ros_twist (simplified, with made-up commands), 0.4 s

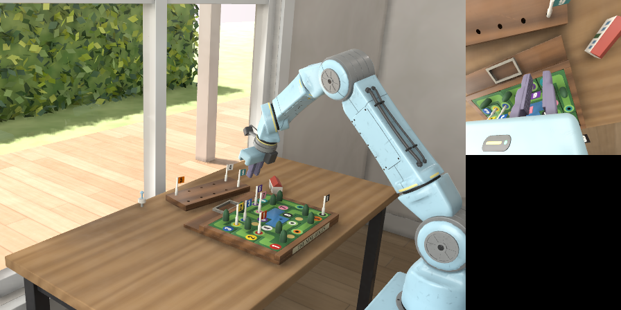R 655 -164 884, 32 -8 -94, -16 -99 2, 18. Base. Camera -131 1047 1407, 56 -77 -31, -80 -60 5

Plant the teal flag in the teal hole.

twist: {linear: {x: 0.131, y: -0.093, z: -0.046}, angular: {x: 0.05, y: -0.04, z: -0.08}}
gripper: {position: 0.018}
cmd_vel: {linear: {x: 0.000, y: 0.000}, angular: {z: 0.000}}
